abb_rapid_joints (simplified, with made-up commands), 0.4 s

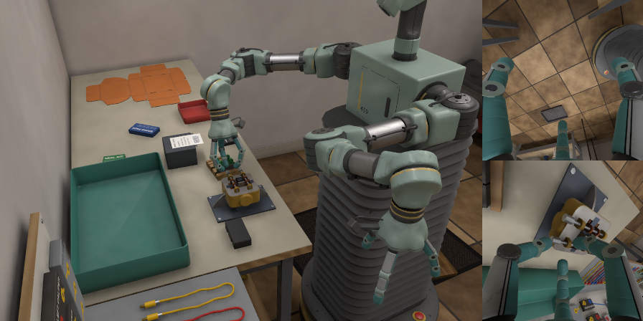R joints 79 50 -78 103 -112 90 122, 515 -177 120, 5 37 -93, 11 92 38, 36, tips 0 -26 146, 23 13 146, -23 13 147. L joints 88 -9 69 105 32 142 119, 425 459 217, 0 0 -100, 0 -100 0, 142, tips 0 82 147, 71 -41 147, -71 -41 147. Torso joints 341. Base. Camera 942 894 903, -34 -76 -55, -90 43 -4
T_ROB_R: MoveAbsJ [78.9,49.6,-77.9,102.8,-111.5,89.8,121.6], v10, fine, tool0;
T_ROB_R: g_MoveTo 36.5;
T_ROB_R: Set_thumb [0.0,-26.3,146.3];
T_ROB_R: Set_index [22.6,13.1,146.4];
T_ROB_R: Set_middle [-22.8,13.1,146.6];
T_ROB_L: MoveAbsJ [88.0,-9.0,69.1,104.7,31.5,142.5,118.6], v10, fine, tool0;
T_ROB_L: g_MoveTo 142.1;
T_ROB_L: Set_thumb [0.0,82.0,146.6];
T_ROB_L: Set_index [71.1,-41.0,146.5];
T_ROB_L: Set_middle [-71.1,-41.0,146.5];
Set_torso [341.3];
Set_base [0.0,0.0,0.0];

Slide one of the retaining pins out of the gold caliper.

T_ROB_R: MoveAbsJ [76.0,49.0,-78.3,102.1,-112.8,87.1,122.0], v60, fine, tool0;
T_ROB_R: g_MoveTo 36.9;
T_ROB_R: Set_thumb [0.0,-26.4,146.3];
T_ROB_R: Set_index [22.9,13.0,147.0];
T_ROB_R: Set_middle [-22.5,13.2,146.9];
Set_base [0.0,-0.2,0.0];
